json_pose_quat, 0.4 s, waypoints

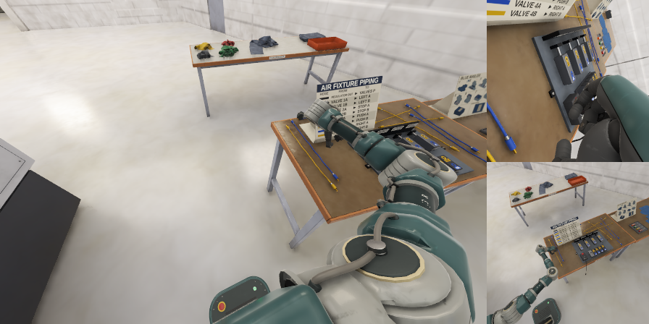R 443 -611 1052, -42 -18 -89, 23 -97 8, 15, tips 18 26 106, 17 69 108, 6 43 74, -10 40 66, -21 39 60. Base. Head -23 50. Camera 124 -36 1561, 59 -24 -77, -39 -92 0
{"arm": {"position": [0.443, -0.611, 1.052], "rotation": [0.068, 0.966, 0.104, -0.225], "gripper": 0.015, "thumb": [0.018, 0.026, 0.106], "index": [0.017, 0.069, 0.108], "middle": [0.006, 0.043, 0.074], "ring": [-0.010, 0.040, 0.066], "little": [-0.021, 0.039, 0.060]}, "base": [0.000, 0.000, 0.000], "head": [-0.398, 0.880]}

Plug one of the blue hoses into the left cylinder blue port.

{"arm": {"position": [0.397, -0.649, 0.987], "rotation": [0.037, 0.971, 0.067, -0.227], "index": [0.017, 0.068, 0.108], "little": [-0.021, 0.039, 0.059]}, "head": [-0.397, 0.878]}
